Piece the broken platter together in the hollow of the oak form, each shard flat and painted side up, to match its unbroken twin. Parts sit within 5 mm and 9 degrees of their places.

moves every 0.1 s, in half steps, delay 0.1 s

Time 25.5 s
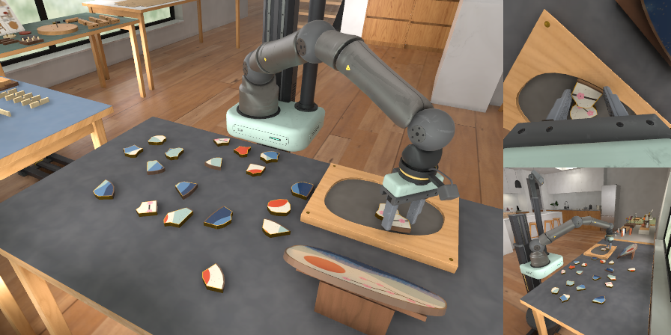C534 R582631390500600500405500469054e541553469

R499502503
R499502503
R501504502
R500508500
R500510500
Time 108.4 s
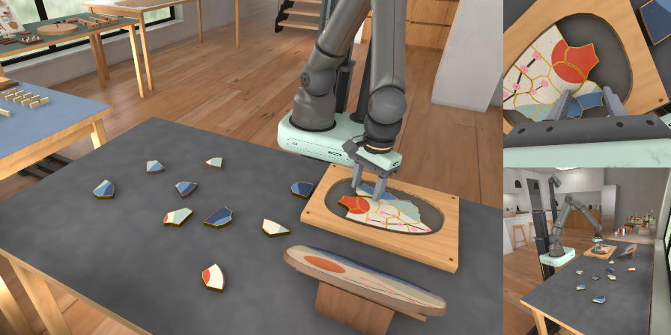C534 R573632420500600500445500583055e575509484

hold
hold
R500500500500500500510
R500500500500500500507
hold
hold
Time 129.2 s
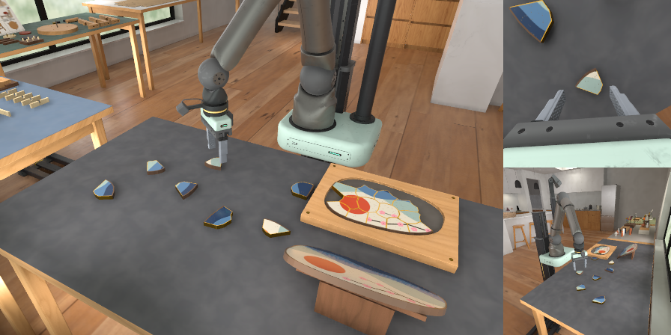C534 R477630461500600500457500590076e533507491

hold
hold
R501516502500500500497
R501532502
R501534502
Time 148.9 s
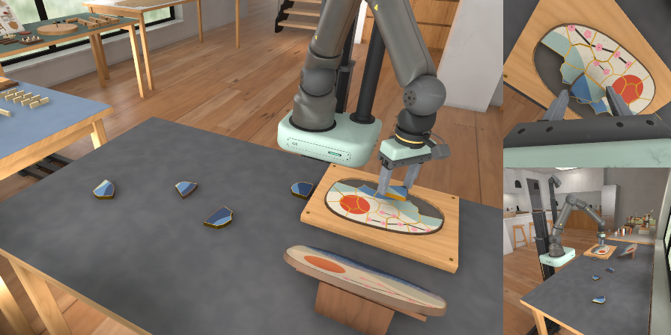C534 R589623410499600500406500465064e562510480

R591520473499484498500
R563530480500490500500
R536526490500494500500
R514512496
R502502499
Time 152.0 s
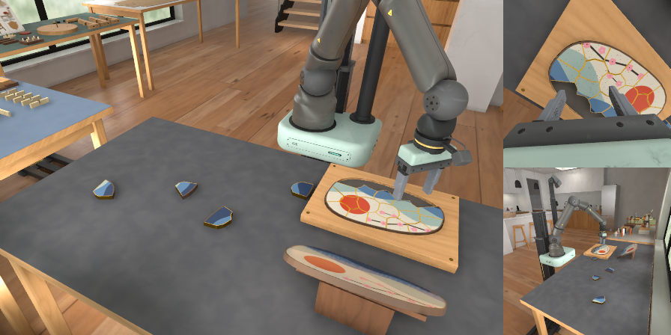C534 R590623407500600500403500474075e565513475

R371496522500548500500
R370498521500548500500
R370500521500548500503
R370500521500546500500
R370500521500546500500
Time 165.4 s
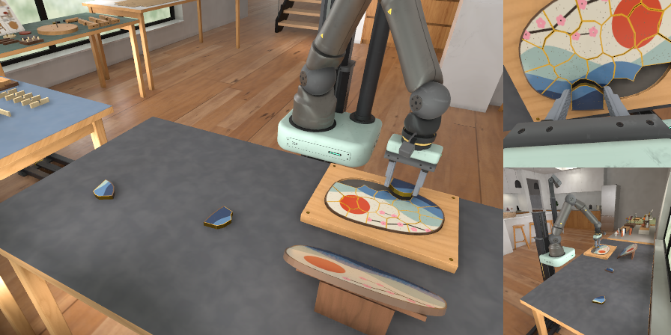C534 R594629420500600500416500555056e571509483

R499506498
R499510498
R499512498
R497510499
R498506497
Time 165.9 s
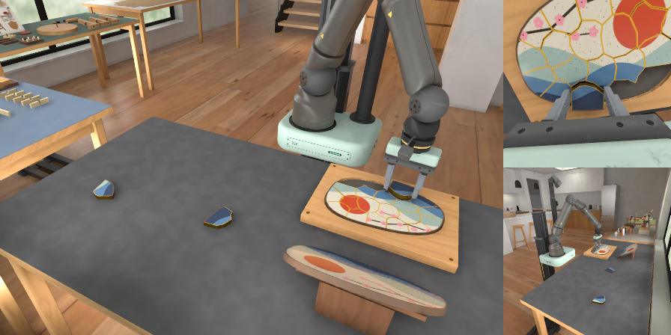C534 R594631420500600500416500555056e571510481

R500504496
R500504496
R499504498
R500502500
R500502500
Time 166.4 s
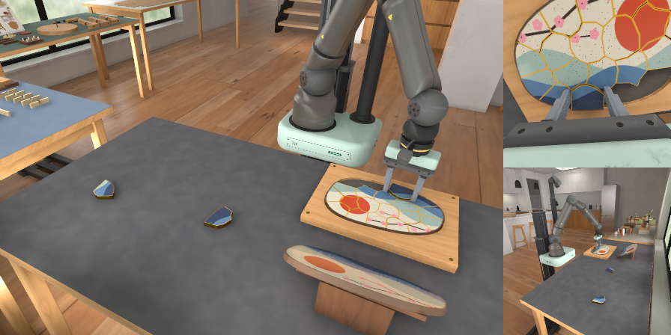C534 R593632419500600500417500555056e571511480

hold
hold
hold
R500500500500500500510
R500500500500500500508
hold
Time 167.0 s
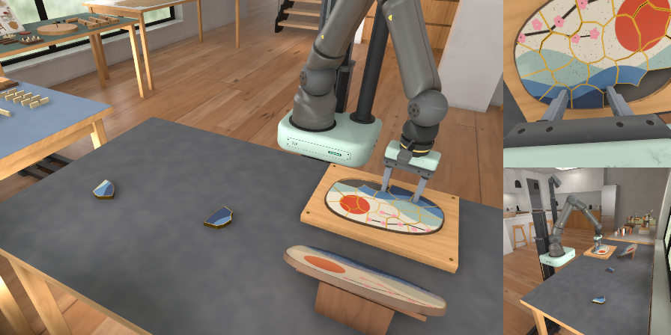C534 R593632419500600500417500555066e572511480

hold
R500494500
R500482500
R492470498500498500500
R475462497500494500500
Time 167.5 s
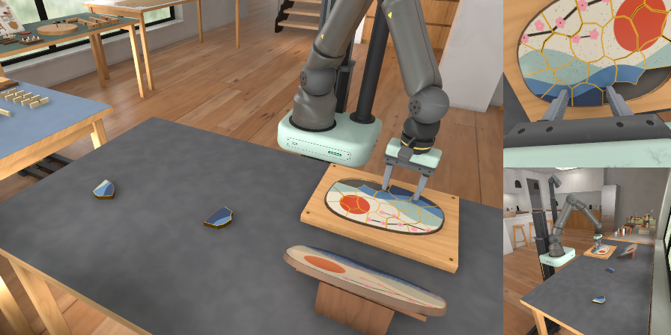C534 R593630419500600500416500555064e571510481

R446464493500486500504
R416470488500476500500
R395482485500470500505
R384490482500468500500
R379496482500466500505
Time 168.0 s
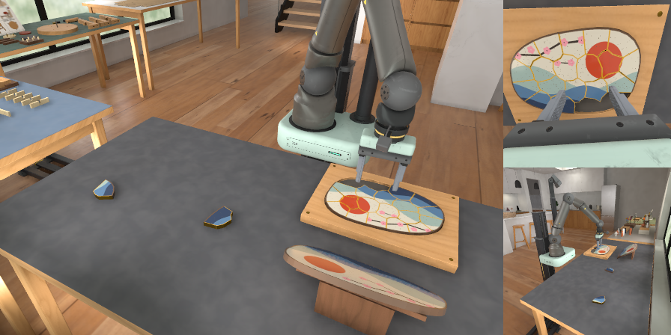C534 R570622415500600500406500535074e560507485

R376498482500466500500
R379500482501466502506
R379502482501466502500
R378500481498466501505
R376500482498466501500
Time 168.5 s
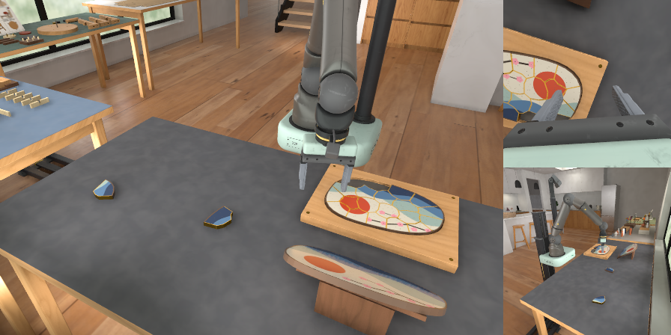C534 R539622411500600500400500506090e550508482

R379500482500466500504
R379500482500466500500
R377502483500466500500
R378504481499466503500
R383512480499468503500
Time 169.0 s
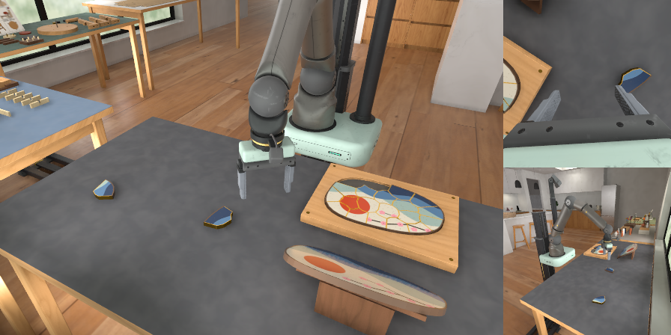C534 R505622406501600500403501474094e535513477

R389520483500470500500
R410532487500474500500
R442540493498484501500
R474532495498492501500
R492516498
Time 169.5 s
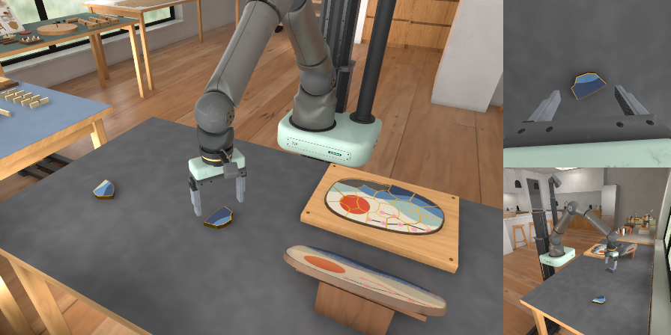C534 R482630402501600500412501453094e520523470

hold
hold
hold
hold
R498516501500500500497
R499530503
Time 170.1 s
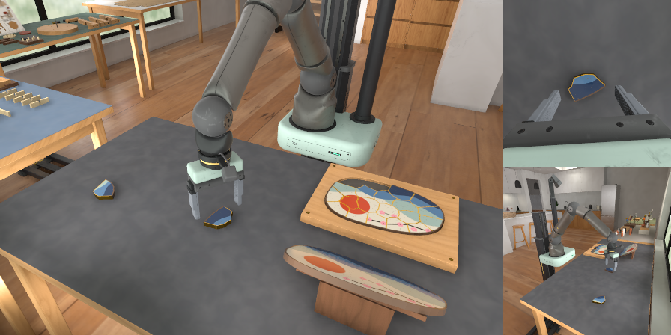C534 R482631402500600500412500453093e519524469

R499532503
R501526502
R500516500
R500504500500500500460
R500498500500500500460
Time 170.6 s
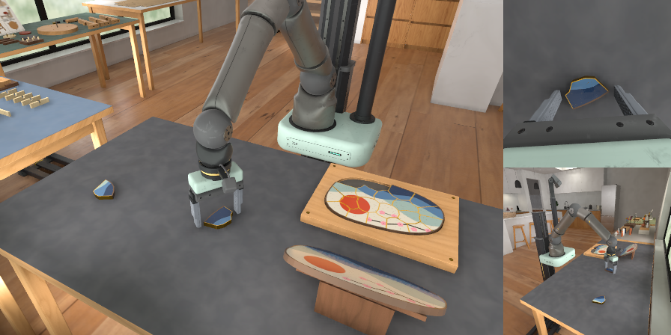C534 R482638403500600500412500453078e518527467

R500500500500500500490
R501500497500500500490
R502498499500500500490
R500490500
R501478502
R511460503500504500500
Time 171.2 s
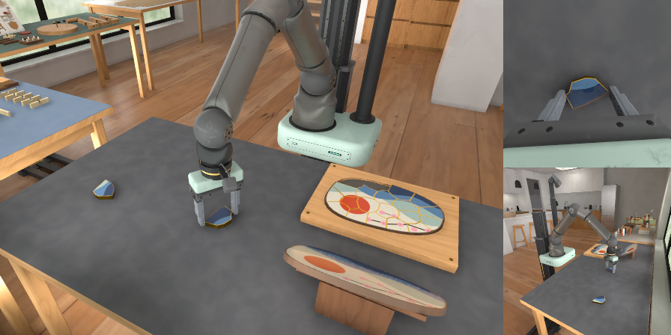C534 R482637403500600500412500453074e518527468

R529448508500510500500
R560448517500524500500
R594456527500538500500
R614470534500546500500
R621486537502548499500
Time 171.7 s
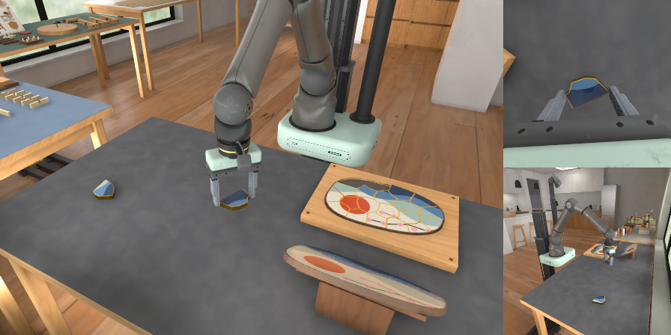C534 R495625406500600499405500469074e528517475

R623496537502548499500
R625498536502550499500
R625500536502550499500
R625500536502550499500
R625500536500550500500
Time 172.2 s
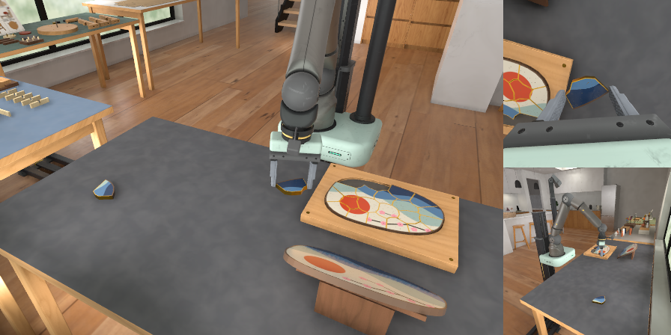C534 R528623416500600500401500515074e546507484

R625500536500550500500
R625500536500552500500
R623502537499550498500
R620508535501548497500
R609514532502546499500
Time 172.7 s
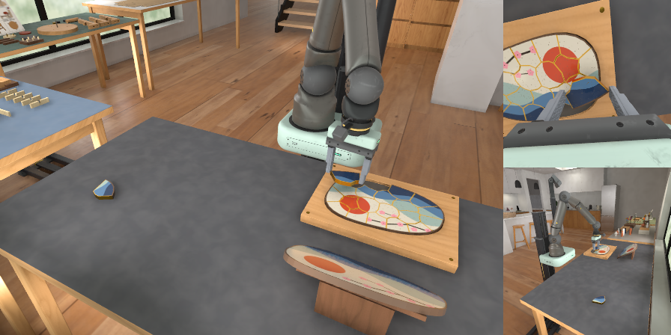C534 R563623426499600499419500559074e559503493

R583524524500534500500
R554530516499522498500
R526520508501512497500
R508506502
R500500500500500500500
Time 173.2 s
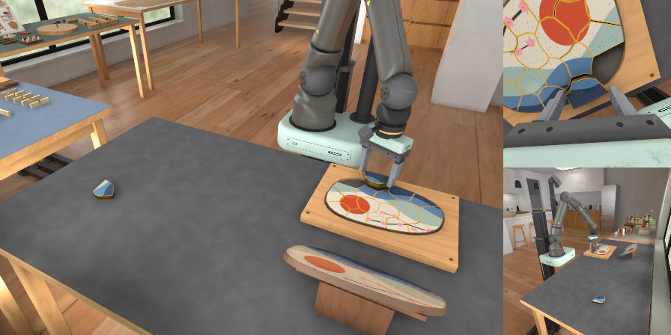C534 R582629432500600500438500579074e565504492

hold
hold
R499504498
R499510498
R499512498
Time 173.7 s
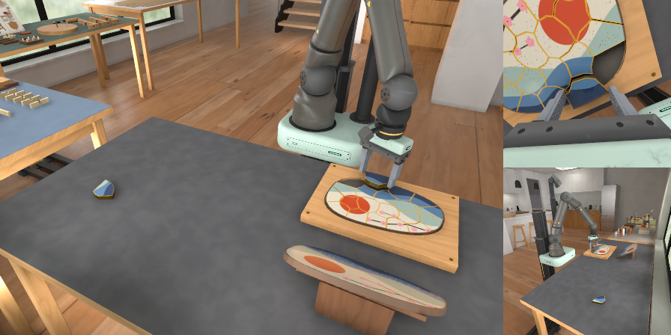C534 R582630432500600500438500579074e565505491

R499510498
R500506496
R501504495
R501504497
R499504498
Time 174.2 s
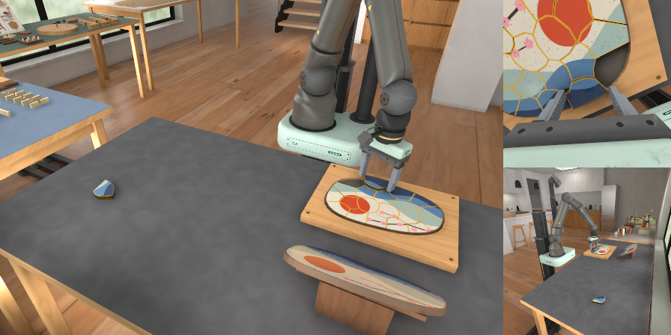C534 R582632431500600500438500579074e566505489

hold
hold
R500500500
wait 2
R500500500500500500510
R500500500500500500507
hold
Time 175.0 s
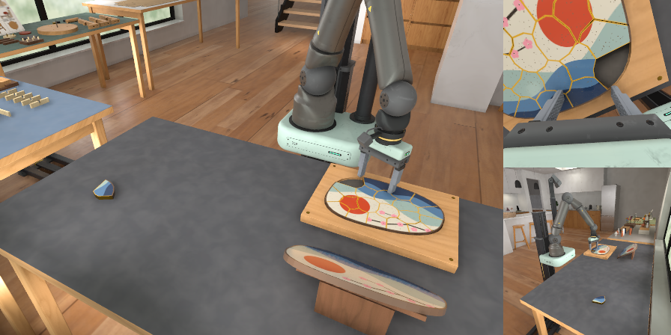C534 R582632431500600500438500579083e566506488

hold
R500494500
R500482500
R490470499500498500500
R472462501500494500500
R442464500500488500500
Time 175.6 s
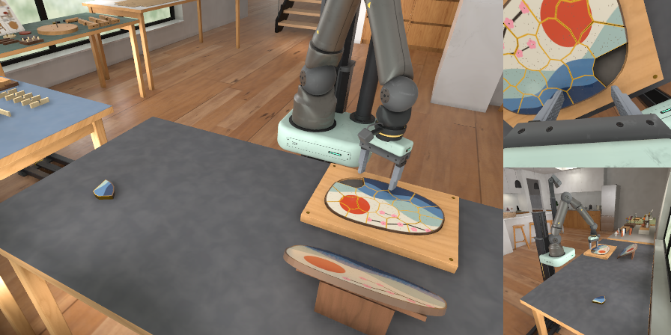C534 R581628431500600500437500578081e564504493

R408470500500482500500
R384482498500476500497
R373490500500474500500
R370496502501472502500
R369500500501472502500
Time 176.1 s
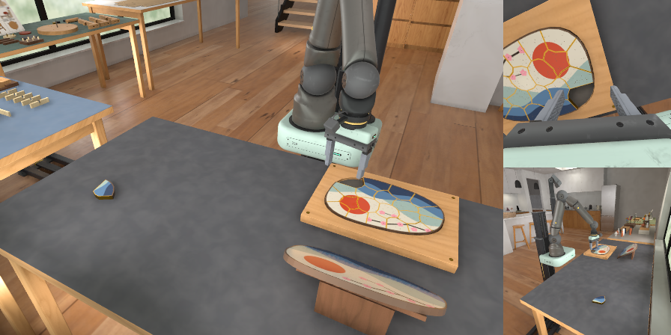C534 R552622431501600500423501564078e555502497

R371500499500472500500
R371500499498472501500
R371500499499474503497
R370500497501472502500
R371500499500472500500
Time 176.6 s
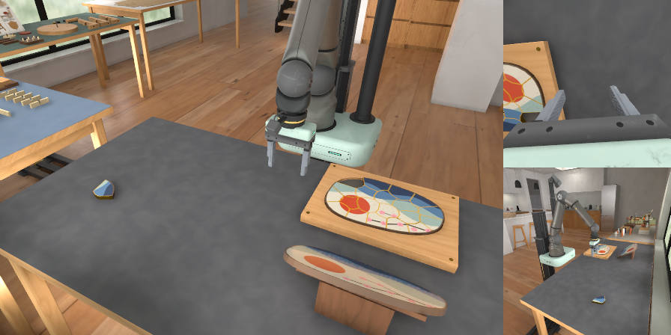C534 R520622431500600500410500544075e547504494

R369500500498472501500
R371500499499472503496e451524469
R371500499501474502500e447528467
R372500501500474500500
R369500500500472500500
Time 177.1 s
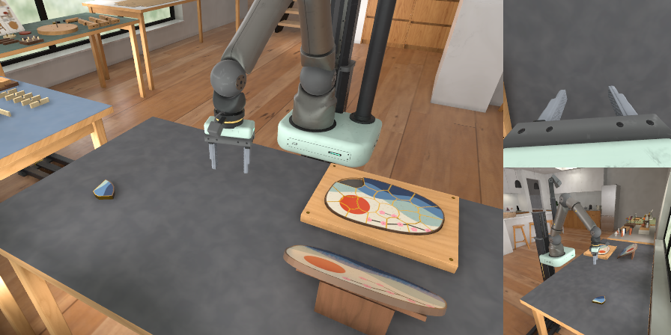C534 R485622430500600500402500519071e532510486

R371502499498472501500
R372502498498472501500
R371500499499472503500
R371500499501474502500
R369502500500474500500
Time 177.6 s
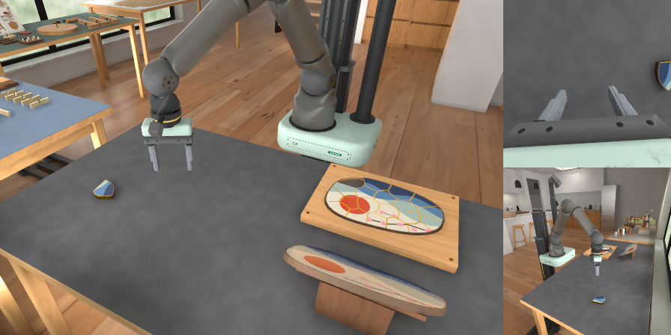C534 R449622430500600500400500493071e512521480

R369504500498472501500
R373510500498474501500
R380518498499476503500
R402532497499480503500
R436540499498486501500
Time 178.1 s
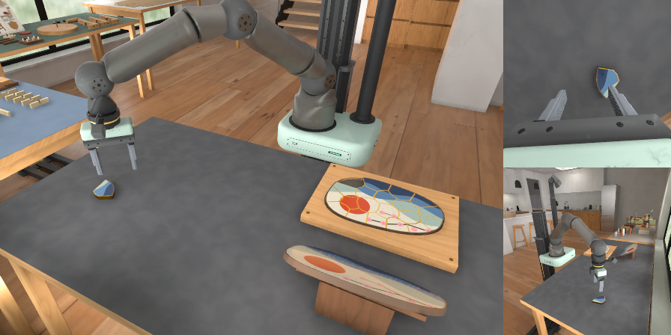C534 R414624431501600500405501468071e488545478

R467534499
R486516497499498503500
hold
R502500499500500500500
hold
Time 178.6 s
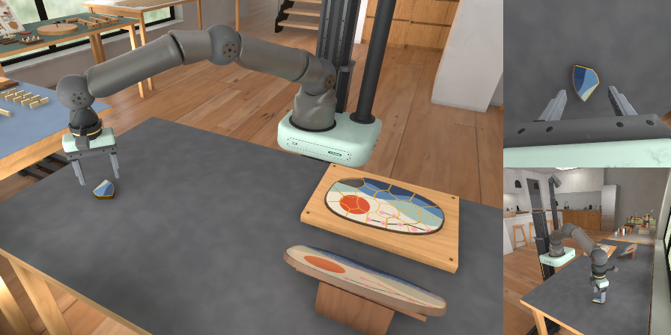C534 R405631430500600500407500462071e481557477

R500500500
R500508500500500500496
R501524502
R501532502
R498530501
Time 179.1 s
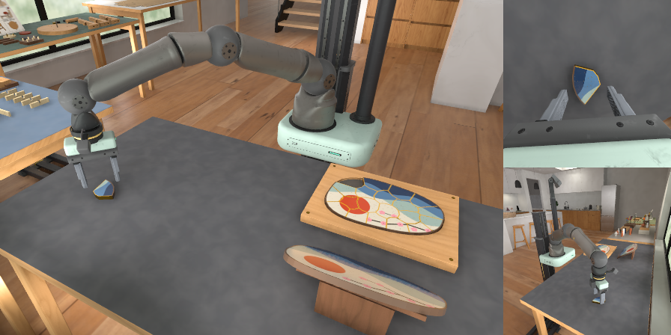C534 R405634431500600500407500462067e481558477

R498520501
R500508500
R500500500500500500460
R500500500500500500460
R500500500500500500460
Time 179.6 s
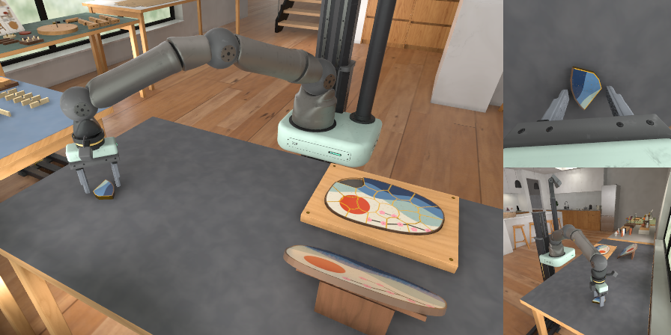C534 R405637431500600500407500462050e480559476

R500500500500500500490
R500494500500500500490
R500486500500500500490
R507470500
R516454500500496500500
R542444500500488500500
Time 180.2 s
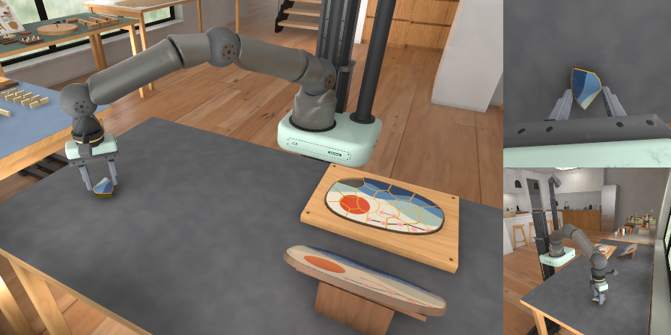C534 R405634431500600500407500462050e481557477

R580448500500480500500
R610460501500474500500
R623476502502472499500
R628490502502470499500
R630498503500470500500
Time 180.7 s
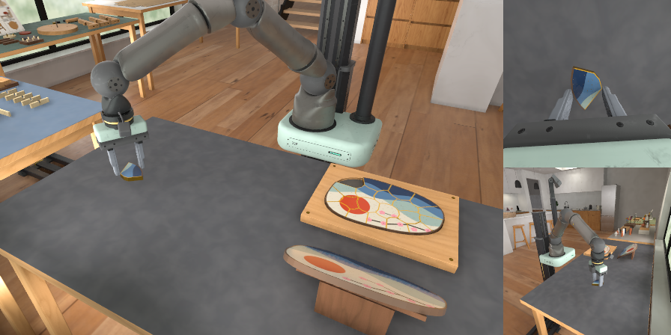C534 R428623431500600500416500445050e497532481

R630500503502468499500e574436518
R629500504502468499500e570446518
R629500501501470497500e566452523
R629500504501470497500
R629500501502470499500
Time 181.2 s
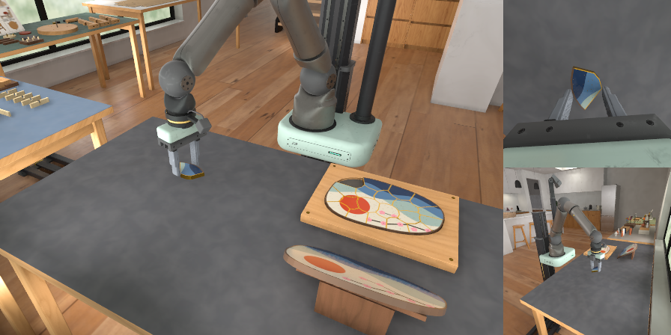C534 R463623432499600500436499423050e516515487

R630500503500470500500
R628498502499468498500
R628498502501468497500
R629500501502470499500
R629500501500470500500
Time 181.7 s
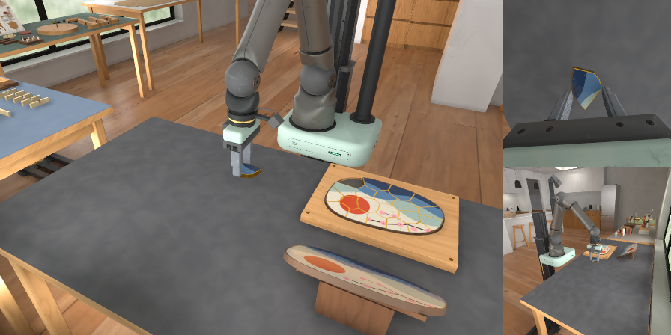C534 R503623432500600500464500407050e535505495

R628500502500470500500
R628500502501470497500
R628500502501468497500
R628502502500468500500
R627506500500470500500
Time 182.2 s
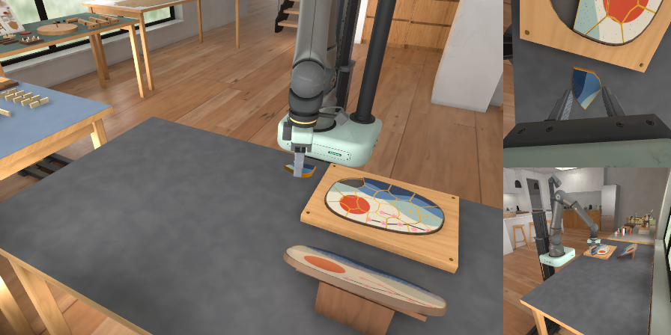C534 R534623433500600500490500400050e544503498

R620512502500472500500
R600520502499476498500
R571530501501484497500
R539526499502492499500
R515512498500496500500
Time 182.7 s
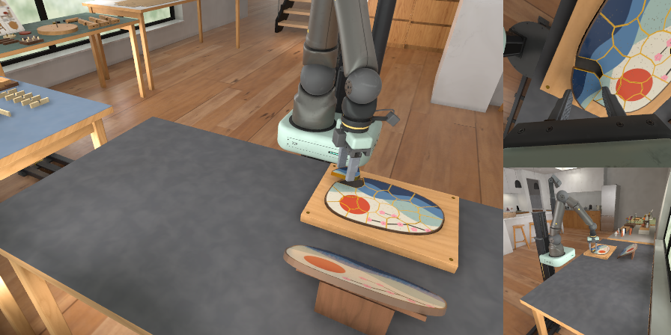C534 R564628433500600500515500401050e550504493

hold
hold
hold
R500504500
R500510500500502500500
